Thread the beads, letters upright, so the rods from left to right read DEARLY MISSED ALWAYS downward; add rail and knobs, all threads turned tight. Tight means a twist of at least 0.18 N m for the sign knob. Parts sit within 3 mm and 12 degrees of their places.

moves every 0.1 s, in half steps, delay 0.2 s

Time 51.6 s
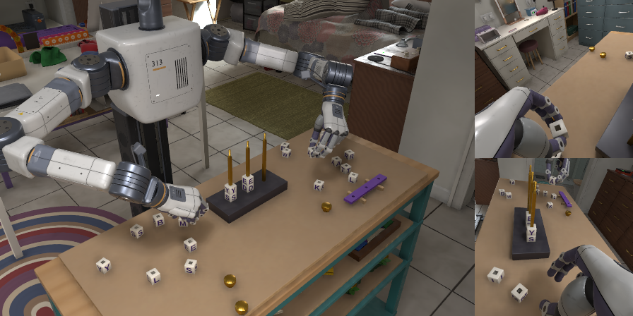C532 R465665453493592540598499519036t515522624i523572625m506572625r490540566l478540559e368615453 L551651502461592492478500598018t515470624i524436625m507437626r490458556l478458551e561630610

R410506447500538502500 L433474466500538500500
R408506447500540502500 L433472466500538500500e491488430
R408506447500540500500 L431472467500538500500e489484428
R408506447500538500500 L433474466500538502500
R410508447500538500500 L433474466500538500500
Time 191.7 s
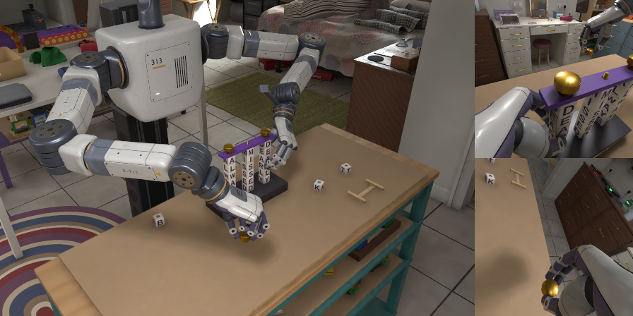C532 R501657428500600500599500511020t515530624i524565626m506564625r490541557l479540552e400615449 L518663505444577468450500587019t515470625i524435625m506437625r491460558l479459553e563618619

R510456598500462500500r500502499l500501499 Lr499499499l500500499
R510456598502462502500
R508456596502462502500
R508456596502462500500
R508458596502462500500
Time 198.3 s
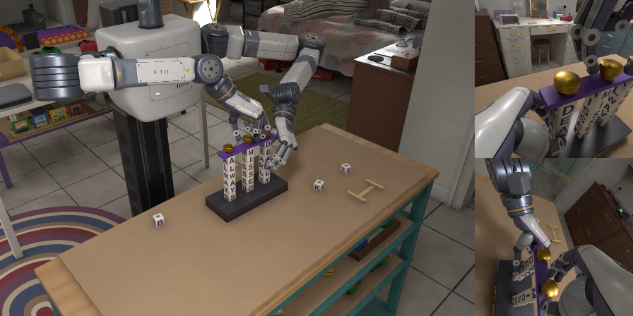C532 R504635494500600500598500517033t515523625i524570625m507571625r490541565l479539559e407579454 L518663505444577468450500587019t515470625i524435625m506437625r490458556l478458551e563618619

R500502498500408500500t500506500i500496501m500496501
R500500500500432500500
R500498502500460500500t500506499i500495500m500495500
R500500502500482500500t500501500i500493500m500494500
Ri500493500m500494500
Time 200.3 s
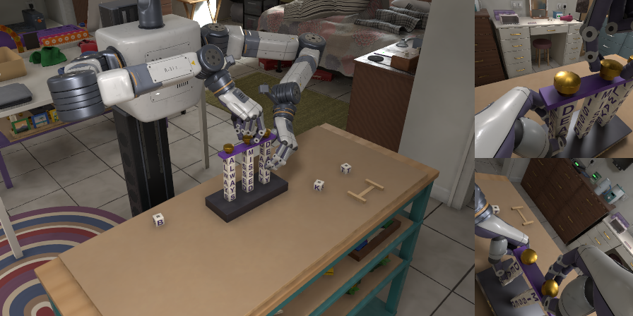C532 R504636494500600500587500451019t514529624i524563625m507563625r490541558l479540552e417586454 L518663505444577468450500587019t515470625i524435625m506437625r490458556l478458551e563618619

R500500500500612500500e587440569 Li499511497m499511495r500499500
R500500500500612502500e577434577
R500498500500612502500t504522493r500502499l500501499e567430586
R500500500500612502500e559438586
R500498500500598500500t503514497i499493498m499494498r500501500e547454572
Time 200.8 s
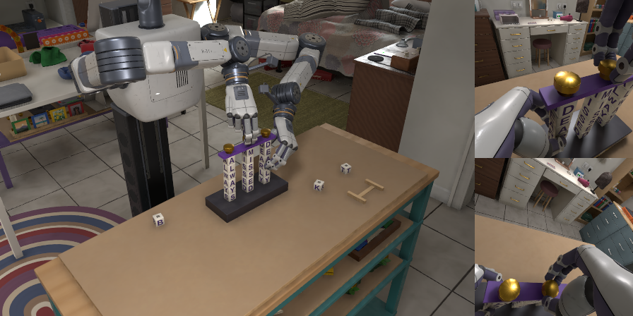C532 R504636494501600500508500400019t514528624i524562625m507563625r490542556l478541551e438572468 L518663505444577468450500587019t515470625i524435626m506437625r490458556l478458551e563618619

R500498500500568500500t500502500i500499500m500499500r500499501l500499501
R500498500500522500500t500498500i500502500m500502500r500499500
R500500500502460500500t500496500i500504500m501504500r500499500e482488493
R500500500502412500500t501494499i500508499m500506499r500499501l501500501
R498500500500392500500i499507500m500507500r500500504l500500503
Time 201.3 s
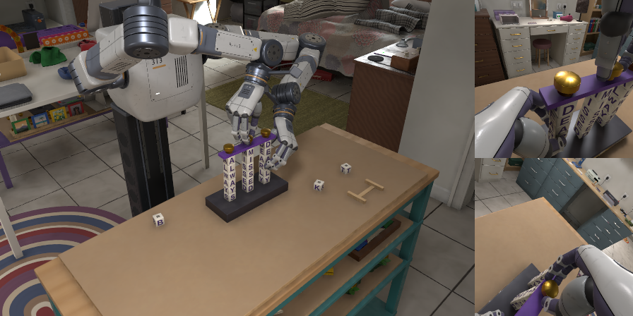C532 R505635494500600499443499418022t513527625i525563626m506564626r490542556l478541551e448563482 L518663505444577468450500587019t515470625i524435626m506437625r490457556l478458551e563618619

R500500500500390500500t501498500i499504500m500504500r500499503l501499503e430490453
R500500500500390500500m500501500r500499507l501497504
R500498500500390500500r500499505l501499504e414510441
R498500500500390500500l500499504
R500500500502392500500r500500502e410534439
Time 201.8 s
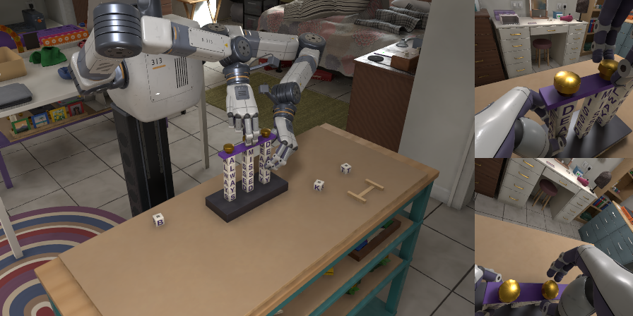C532 R505635494500600500527500404034t514522624i524571625m507571625r490541560l478540555e434560473 L518663505444577468450500587019t515470625i524435626m506437625r490457556l478458551e563618619

R500500500502392500500r500500502l500500502
R500500500502396498500e424548455
R500502500502404498500
R500500498502410498500
R502500498502416500500
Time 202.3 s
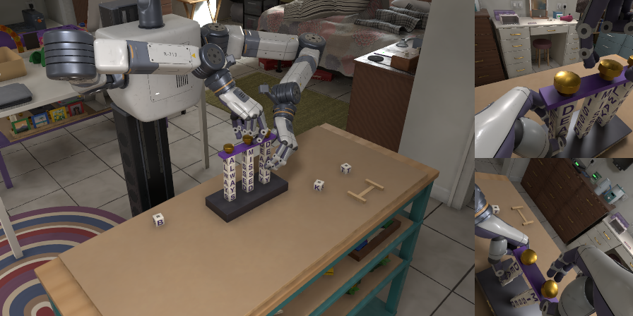C532 R504635494500600500595500468034t515522624i524571625m507571625r490540565l478539559e412569458 L518663505444577468450500587019t515470625i524435626m506437625r490457556l478458551e563618619

R502500500500420500500e499578474
R502502502500418500500e517606473
R500502498500408500500e535620481
R500502498500402500500t500505500i500496500m500496500
R500502500500422500500
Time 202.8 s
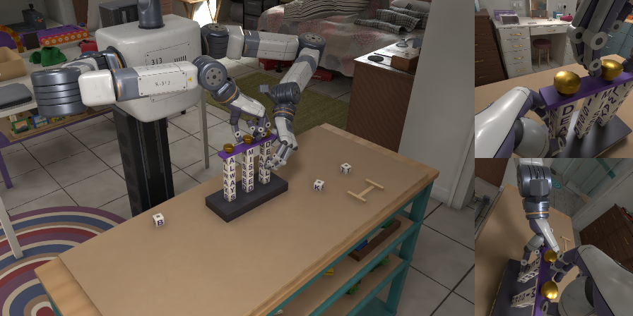C532 R505635494500600500591500541034t515522624i524571625m507571625r490540566l478539559e408587451 L518663505444577468450500587019t515470625i524435626m506437625r490457556l478458551e563618619

R500500502500450500500t500505500i500495500m500495500
R498500500500478500500t500502500i500495500m500495500
Rt500499500i500495500m500495500
R500500500i500495500m500495500
R500500500500500500500t501505499i500499499m500499499
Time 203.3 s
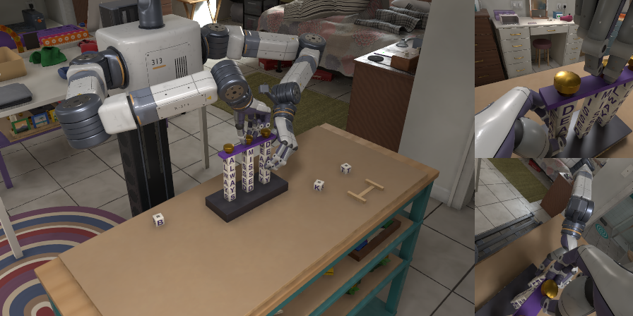C532 R505635494500600501555500584024t515526625i524565625m507566625r490540566l478539559e417601451 L518663505444577468450500587019t515470625i524435626m506437625r490457556l478458551e563618619

Rt501514497i499495498m499496498r500500498l501500498
R500500498500504500500t502522494i498492497m499493496r500500497
R500500500500538500500t502521493i498490497m499491496l501500497
R502500500498576500500t502521494i498489497m500490496r500500497e450462492
R500500500500594500500r500500497l501500497e448434498
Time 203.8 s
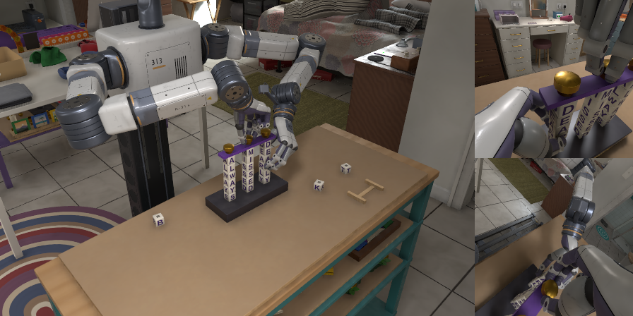C532 R504635494500600501555499584021t515528624i524564625m506564625r490540564l479539558e417601451 L518663505444577468450500587019t515470625i524435626m506437625r490457556l478458551e563618619

R500500500500592498500
R500500500500590500500r500500497l500500498
R502500500500588500500l500500498
R502500500500588500500r499500497l500500498e519436521
R500500500500594500500
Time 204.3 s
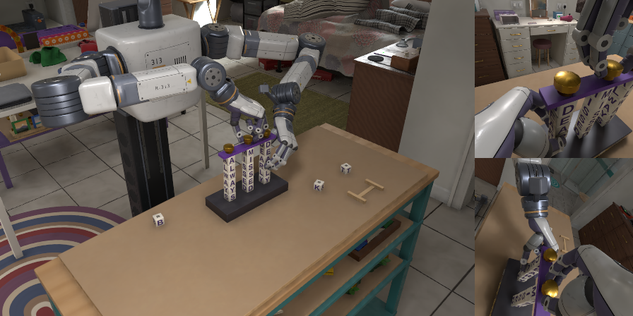C532 R504636494500600500594500533020t515529624i523563625m507563625r491540561l480539555e407587451 L518663505444577468450500587019t515469624i524435626m506437625r490457556l478458551e563618619

R500500500500602500500e555442532
R502500500500606500500r500501499l500501499
R502500500500608500500e588454549
R502500500500610500500
R500500500500612500500t502521493r500501499l500501499
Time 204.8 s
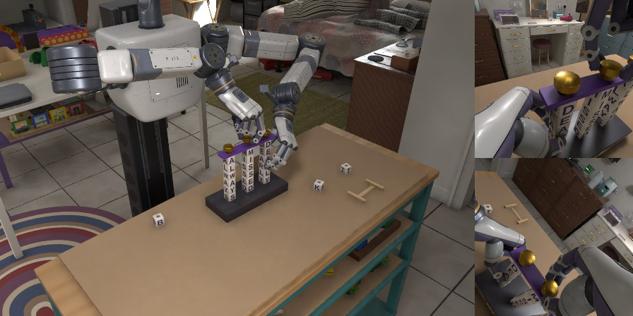C532 R504636494500600500583500444020t515528624i523563625m507563625r490540558l479539552e418573458 L518663505444577468450500587019t515470624i524435626m506437625r490457556l478458551e563618619

R500500500500612500500e588486557
R500500500500612500500
R500500500500610502500r500502499l500501500e568480563
R500500500500610502500t502519494i499491497m499491497r500501500e559466574
R500500500500588500500t501509498i500496499m500496499e542466564
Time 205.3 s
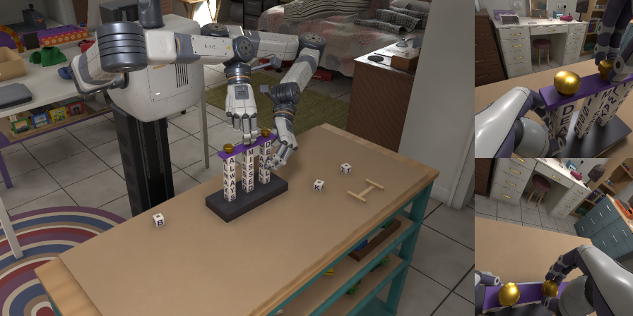C532 R504636494501600500500500400020t514528624i523563625m507563625r490542556l478541551e439568471 L518663505444577468450500587019t515469624i524435626m506437625r490457556l478458551e563618619

R500500500500554500500t500499500i500501500m500501500r500499500l500499500
R500500500500496500500t500497500i499503500m500502500r500499500e497478516
R500500500502438500500t501496500i499505500m500504500e470470495
R498500500500400500500t501495500i500507500m500506500r500498502l500500501e447482466
R498500500500390500500t501497500m500506500r500499506l501499505
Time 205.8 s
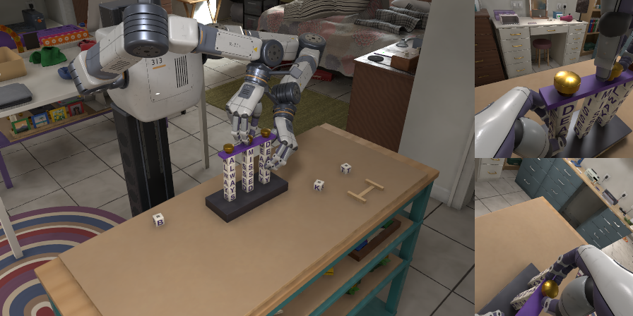C532 R505636494500600499445499416023t513526624i524564625m506565625r490542556l478541551e448562484 L518663505444577468450500587019t515470625i524435626m506437625r490457556l478458551e563618619

R500500500500392500500m500503500
R502498500502392500500r500500504e420504443
R500500502502392500500r500500502l500500502
R500500500500390500500r500500502l500500502e408528435
R500502500500390498500
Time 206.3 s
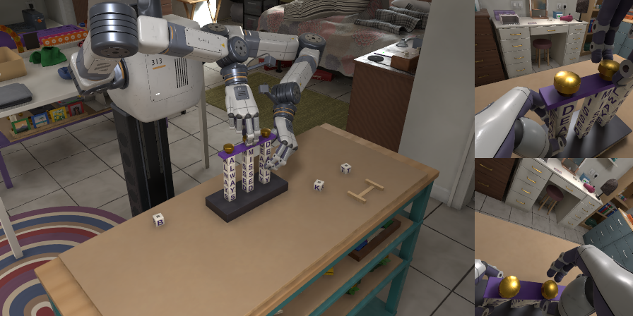C532 R505636494500600500534500406034t515522624i524571625m506571625r490540562l479540556e432560472 L518663505444577468450500587019t515470625i524435626m506437625r490457556l478458551e563618619

R500500500502390498500r500500502l500500502e412546445
R500500500502398500500r500500502
R500500498500406500500
R500500500502414500500l501499501 Lt503479493i498512496
R502500498502418500500
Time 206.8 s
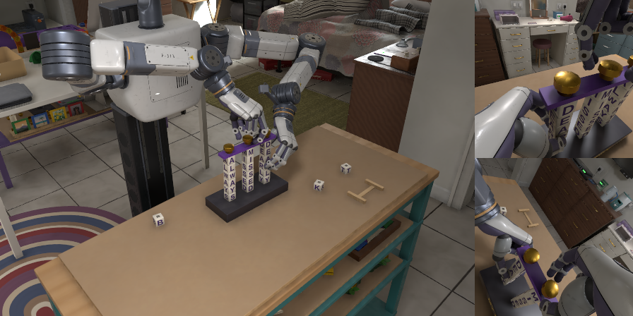C532 R505635494500600500597500475034t515522624i524571625m506571625r490540565l478540558e411569458 L518663505444577468450500587019t515470624i524435626m506437625r490457556l478458551e563618619

R502500498502418498500e501588472
R502502500500414498500e523620473
R500502500500406500500e539626483
R498502500500410500500t500505500i500495500m500495500
R500500500500434500500
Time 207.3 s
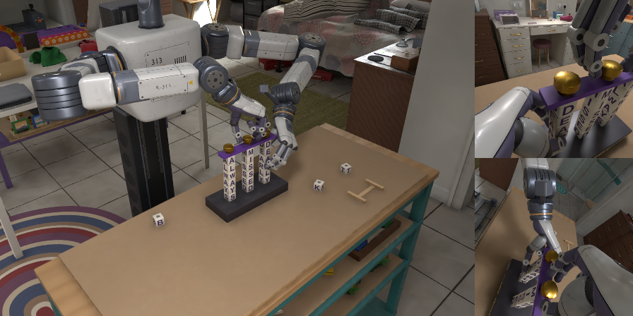C532 R505635494500600500588500548034t515522624i524571625m506571625r491540566l479539559e408589451 L518663505444577468450500587019t515470625i524435625m506437625r490457556l478458551e563618619

R500498500500460500500t500505500i500495500m500495500
Rt500505500i500495500m500495500
Rt500499500i500495500m500495500
Rt500499500i500495500m500498500
Rt501507498i500497499m500497499
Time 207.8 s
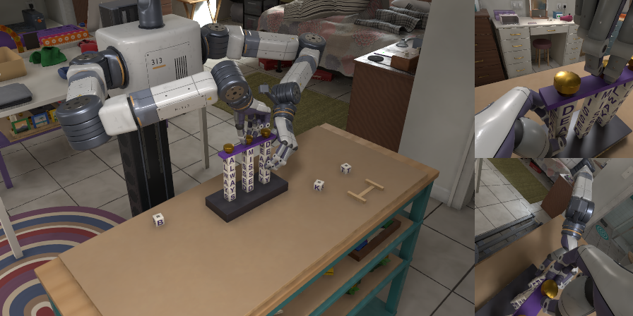C532 R504635494500600501554499584024t515527625i524566625m506565625r491540566l479539559e417602451 L518663505444577468450500587019t515470625i524435625m506437625r490457556l478458551e563618619

R500502500498516500500t502517495i499495498m500495497r499500498l500501498
R500502498498554500500t502525493i498492497m499491496r500500497l501500497
R500500500500584500500t502523493i498491497e450452494
R500500500500594498500i498490497m499491496r500500497l501500497
R500500500500590498500r500500497e468436505
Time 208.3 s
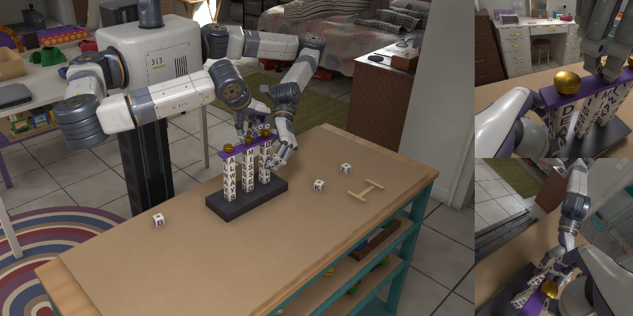C532 R505636494499600500567500575020t515528624i524564625m506563625r490540564l479539558e414600451 L518663505444577468450500587019t515470625i524435625m506437625r490457556l478458551e563618619

R502500500502588500500l500500498
R502500500502588500500r500500497l500500498e505436516
R502500500500592500500
R500500500500598500500r500501497l500501498
R502500500500602500500e565450534
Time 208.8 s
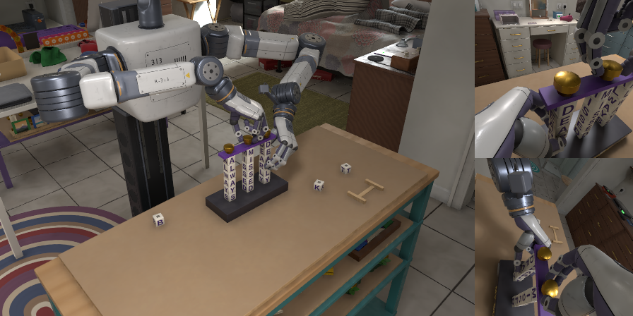C532 R505636494500600501600500504020t515529624i523564625m506563625r491540560l479539554e408584452 L518663505444577468450500587019t515470625i524435625m506437625r490457556l478458551e563618619

R502500500500606500500
R502500500498610500500r499501499l500501499
R502500500500610502500e594468555
R500500498500610502500
R500500498500612502500r500501499l500501499
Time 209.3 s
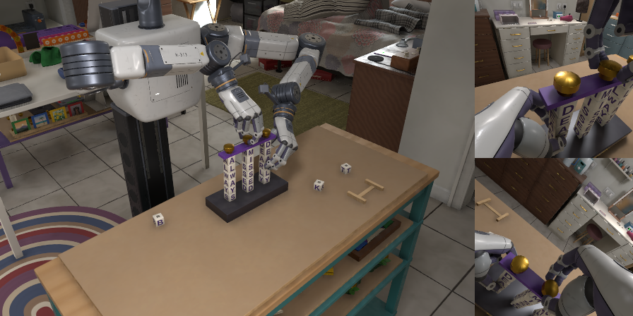C532 R505636494501600500565500424020t514529624i523564625m506563625r490541557l479540552e424572461 L518663505444577468450500587019t515470625i524435625m506437625r490457556l478458551e563618619

R500500500500612502500e576480563
R500500500500612502500e567456580
R498500500500604502500t502515496i499493498m500494498e551448582
R498500500500576502500t501504499i500498499m500498499
Rt500499500i500501500m500501500
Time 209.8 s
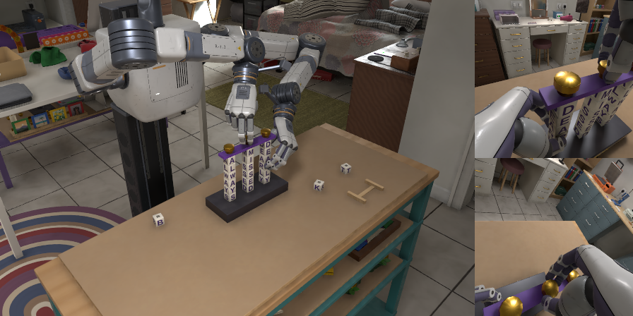C532 R505636494501600500473500404020t514529624i523563625m506563625r490542556l478542551e444566476 L518663505444577468450500587019t515470625i524435625m506437625r490457556l478458551e563618619

R500500500502474500500t500497500i500503500m500503500e488490496
R500500500502422500500t500495500i500506500m500505500r500500501l500499501
R500500500500396500500t501495500i500506500m500507500r500499502l501498503
R498500500500390500500t501497500r500498506l501498505e432486454
R500500500500390500500m501502500r500499505l501498505
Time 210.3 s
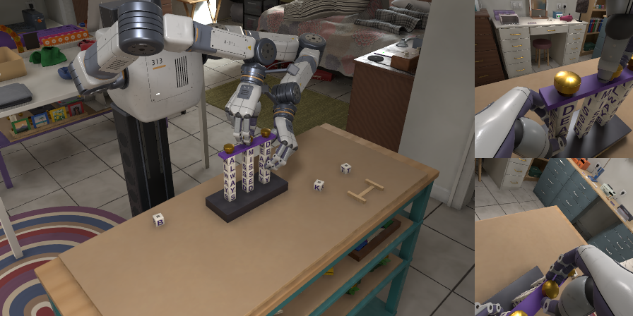C532 R505636494501600500465500406026t514525624i524566625m506566625r490542556l478542551e445561481 L518663505444577468450500587019t515470625i524435625m506437625r490457556l478458551e563618619

R500498502500390500500t500501500
R500500502500390500500r500500502e412522439
R500500500500392500500r500500502l500500502
R500500500502392500500r500500502e412542443
R500500500502394500500r500500502l500500502
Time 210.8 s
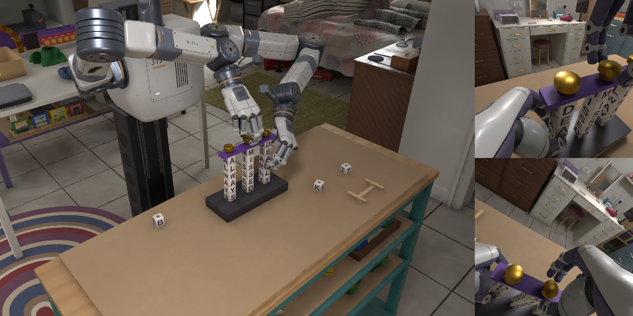C532 R505636494500600500559500419033t515523624i524571625m507571625r490541562l479539557e425561467 L518663505444577468450500587019t515470625i524435625m506437625r490457556l478458551e563618619

R500502500502402500500r500500502
R500500498502412500500
R502500498502418500500e473548475
R502500500502418498500r500500501e487570472
R502500500500416498500e507604470
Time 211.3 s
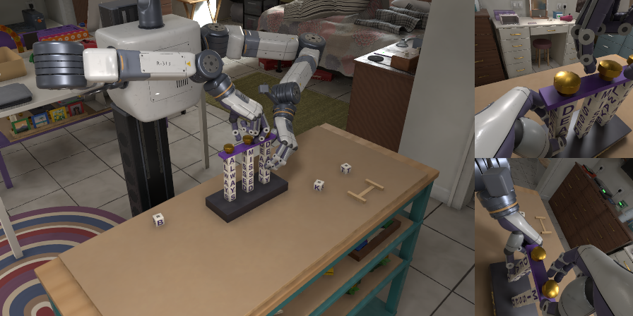C532 R504636494499600500600501496033t515523624i524571625m507571625r490540565l479539559e408573456 L518663505444577468450500587019t515470625i524435625m506437625r490457556l478458551e563618619

R500502498500410500500e531622477
R500502498500404500500t500502500i500498500m500498500
R500502500500416500500t500505500i500495500m500496500 Lt502478493m500510496
R500500502500444500500m500496500
R498500502500472500500t500505500i500495500m500496500
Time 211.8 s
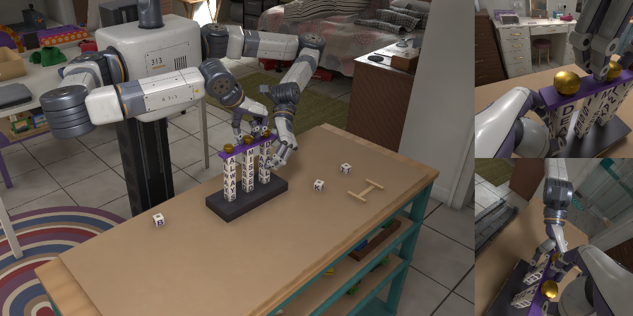C532 R505636494500600501574500567032t515523624i524570625m507570625r490540566l479539559e412596450 L518663505444577468450500587019t515470625i524435625m506437625r490457556l478458551e563618619

Rt500499500i500495500m500496500
Rt500499500i500495500m500496500
Rt500502500i500499500m499500500
Rt501511498i499497499m499497499r500500499
R500500498500530500500t502519495i499493497m499494497r500500497l501501498
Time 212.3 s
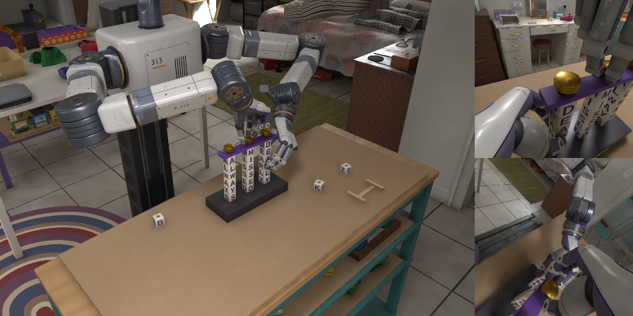C532 R504636494500600501554499584024t515525625i524564626m507565625r490540566l479539559e417600451 L518663505444577468450500587019t515470625i524435625m506437625r490457556l478458551e563618619

R500500498500570500500t502523492i498490496m500491496
R500500500498592500500t502522493r500500497l501501497e446442496
R500500500500594500500i498488497m500491497r500500497
R502498500500590500500l500500498e476432509
R502500500500588500500r500500497l500500498
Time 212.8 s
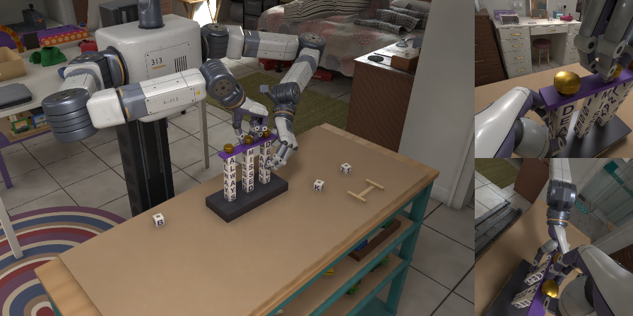C532 R504636494500600500582500557020t515529624i524564625m506564624r490540563l479540557e410594450 L518663505444577468450500587019t515470625i524435625m506437625r490457556l478458551e563618619

R502500500500590500500r500500497l500500498e515432521
R500500500500592500500
R500500500500600500500i498489496r500501497l500501498e551442532
R500500500500606500500
R502500500500608500500e586452547
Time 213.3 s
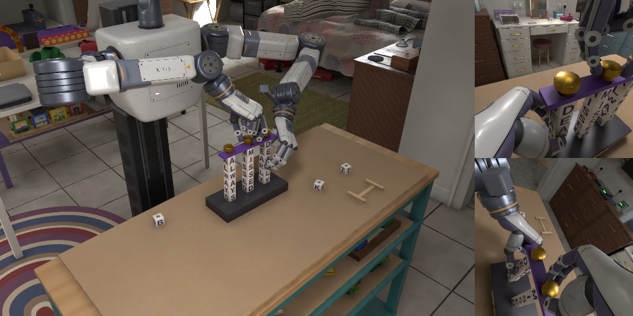C532 R504636494500600500598500481020t514529624i524563626m506564625r490540559l479540554e410578454 L518663505444577468450500587019t515470625i524435625m506437625r490457556l478458551e563618619

R502500500500610500500r499501499l500501498
R500500500500610500500e592472557
R500500500500610500500
R500500500500610500500r500501499e580494555
R500500500500610502500e570492557
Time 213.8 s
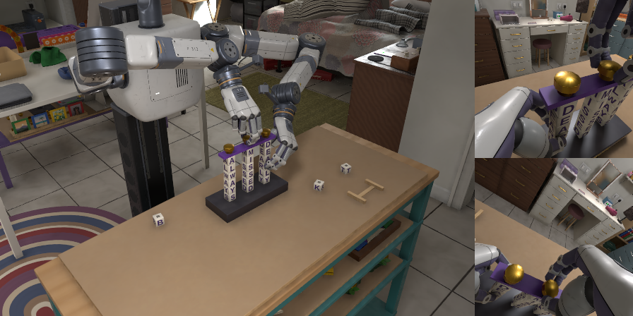C532 R505636494501600500542500409020t514529624i524563625m506563625r490542557l478542551e430568466 L518663505444577468450500587019t515470625i524435625m506437625r490457556l478458551e563618619

R498500500500612502500e563476568
R500500500500592500500t501511497i499495498m500495498e544472560
R500498500500560500500t499500500i500499500m500499500
R498500500500508500500t500498500i500502500m500502500
R500500500500448500500t500496500i500504500m500504500
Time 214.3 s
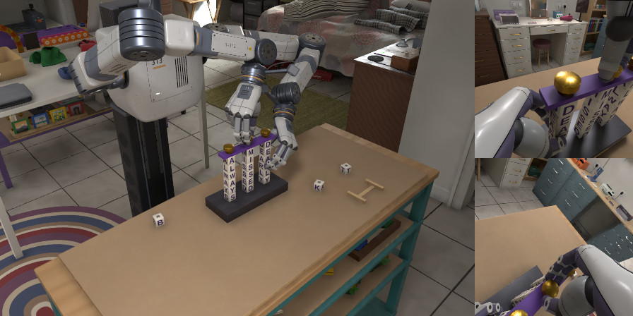C532 R505636494500600499451499413020t514528624i524563625m506564625r490543556l478542551e447563481 L518663505444577468450500587019t515470625i524435625m506437625r490457556l478458551e563618619

R500500500502406500500t501495500i500507500m500507500r500498502l500499501e451478472
R500498500502390500500t501495500i500507500m500506500r500497504l500499503
R500500500500390500500t501498500i500504500m500503500r500498506l501497504
R500500500500392498500l501499506e422502445
R500500500500392500500t500501500l500500504
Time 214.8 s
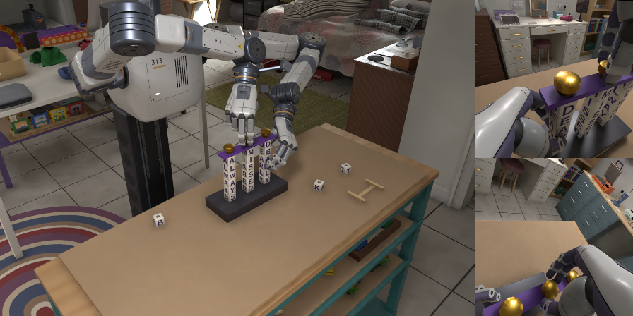C532 R505636494500600500493500400032t515523624i524570625m506570625r490541558l478541552e440560478 L518663505444577468450500587019t515470625i524435625m506437625r490457556l478458551e563618619

R500498500500390500500r500500502l500500502e408524439
R500500500502392500500r500500502l500500502
R500500500502390500500r500500502l501499502e412546445
R500502500502396498500r500500502l500500502
R500502500502406498500r500500502
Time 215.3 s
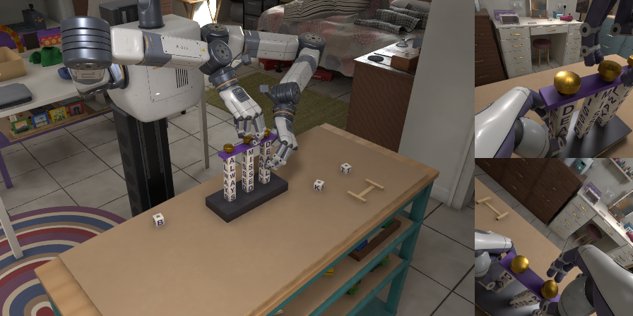C532 R505636494500600500578500438033t515523624i524571625m506571625r490540563l478539557e419565463 L518663505444577468450500587019t515470625i524435625m506437625r490457556l478458551e563618619

R500500500502414500500l500500501
R502498498500418500500
R502500500500418498500e497578474
R500502500500416500500e517612473
R500502498500406500500e539620483
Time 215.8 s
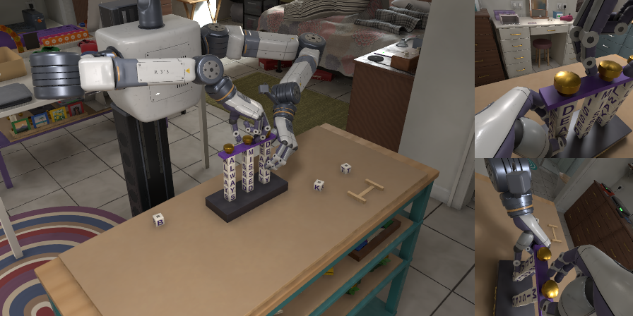C532 R505636494500600500599500516033t515523624i524571625m506571625r490540566l478539560e407578454 L518663505444577468450500587019t515470625i524435625m506437625r490457556l478458551e563618619

R500502498502406500500t500505500i500495500m500496500
R500500500502428500500
R500500502500456500500t500505500i500495500m500495500
R500500502498480500500t500500499i500495500m500495500
Rt500499500i500495500
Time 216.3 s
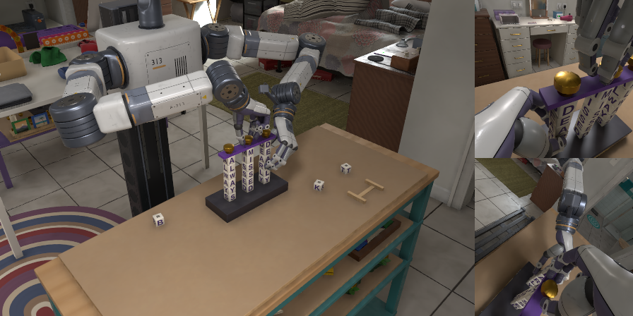C532 R505636494500600501561499579027t515526625i524568625m506568625r490540566l478539560e415600451 L518663505444577468450500587019t515470625i524435625m506437625r490457556l478458551e563618619

R500500500i500495500m500495500
Rm500495500
R500500498500510500500t500502500i499499500m500499500
R500502498500546500500t501511498i499495498m500497498r500500499l501500499e466478493
R500502498500582500500t501519495i498492497m500493496r500500497l501500497
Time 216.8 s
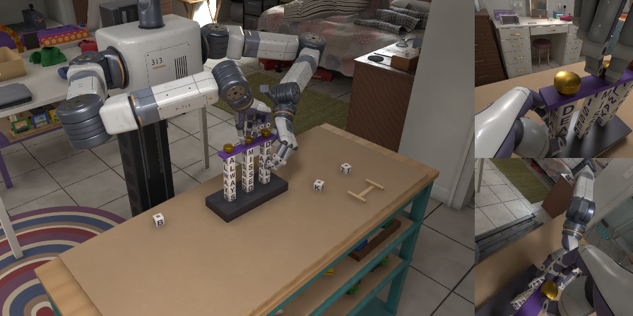C532 R505636494500600500554500584023t515524625i524562626m506563626r490540566l478539560e417601451 L518663505444577468450500587019t515470625i524435625m506437625r490457556l478458551e563618619

R498500498500596498500t502522493i498489496m500491495e446436498
R498500500500592498500r500500497
R500498500500588500500i498487496m499489496r500500497l501500497
R500498500500588500500t502520494e505434518
R500498500500590500500r500500497
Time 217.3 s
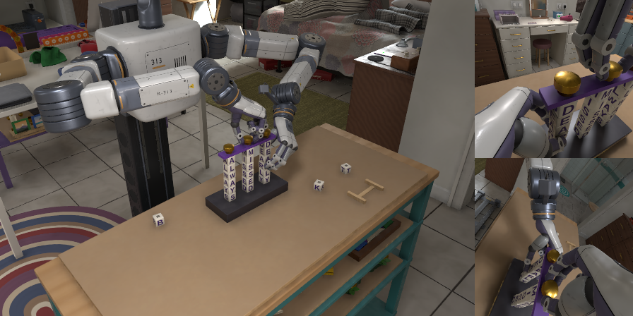C532 R505636494500600500593500537020t515528624i524563625m507563625r490540563l479539557e407590451 L518663505444577468450500587019t515470625i524435625m506437625r490457556l478458551e563618619

R500500500500596500500r500500497l500500498e539440527
R500500500500602500500
R500500500500606500500e578448543
R500500500500610500500r500501498l500501498
R500500502500612500500
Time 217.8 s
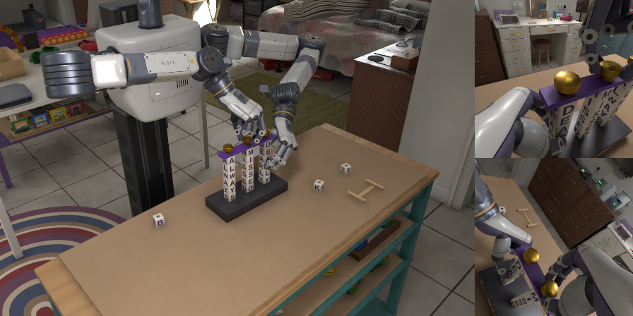C532 R505636494500600500590500457019t515527624i524562625m506562625r490540559l479539553e414575456 L518663505444577468450500587019t515470625i524435625m506437625r490457556l478458551e563618619

R500500502500612500500e594476559
R500500502500610502500t503521494r499501499l500501499
R500500502500610502500e578494555
R500500502500610502500e566480564
R500500502500608500500t503517495i498491497m500492497r500501500l500501500e555466572
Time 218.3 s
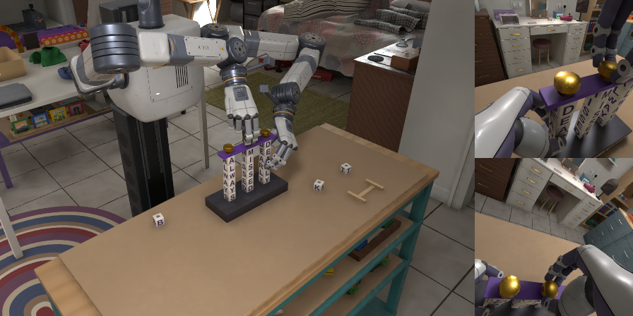C532 R504636494501600500515499401019t514527624i524561625m506562625r490541557l479540552e436568470 L518663505444577468450500587019t515470625i524435625m506437625r490457556l478458551e563618619

R500500502500582500500t501507499i499496499m500497499e536470557
R502498502500546500500t500499500i500501500m500501500r500499500l500499500
R502500500502484500500t500497500i500503500m500503500r500499500l500499500
R500500500502428500500t500495500i500505500m500504500e463482479
R500498500500396500500t501494500i500509500m500508500r500500503l500500503
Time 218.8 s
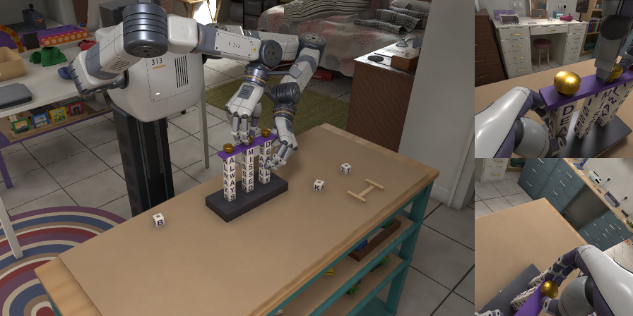C532 R504636494500600499442499418022t514526625i524563626m506563626r490541556l478541551e449562483 L518663505444577468450500587019t515470625i524435625m506437625r490457556l478458551e563618619

R500500500500390500500t501498500i500507500r500499504l501499503e432482458
R500500500500390500500i499504500m500504500r500500507l501499506
R500500500500390500500i499500500r500500505
R500500500502392500500t500501500m501499500r500500503l500499504e412518437
R500500500502392500500r500500502l500500502
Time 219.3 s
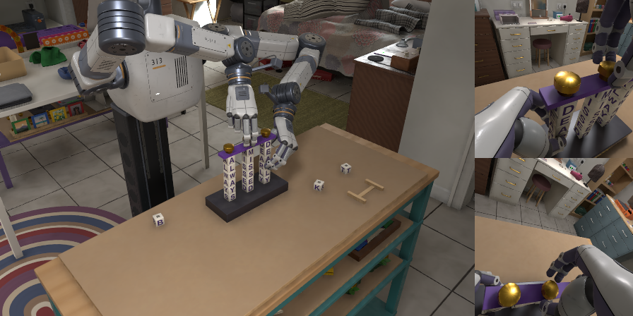C532 R505636494500600500520500402035t515522624i524571626m506571626r490540561l478540555e435559475 L518663505444577468450500587019t515470625i524435625m506437625r490457556l478458551e563618619

R498500500502390498500r500500502l500500502e408540441
R498502500502392498500
R500502498500400500500
R502500498500410500500r500500501
R502500500502414500500
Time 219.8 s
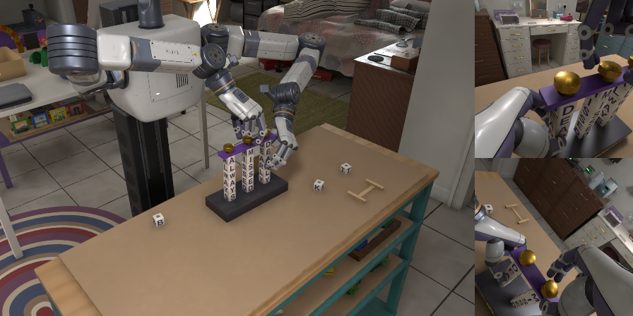C532 R504636494500600500592500461033t515522624i523571626m507571626r490540565l478539559e413567460 L518663505444577468450500587019t515470625i524435625m506437625r490457556l478458551e563618619

R500500500502416498500
R500500498502418498500e503594472
R500500500500412500500e525626473
R500502498500404500500e548622486
R500502498500414500500t500505500i500494500m500494500
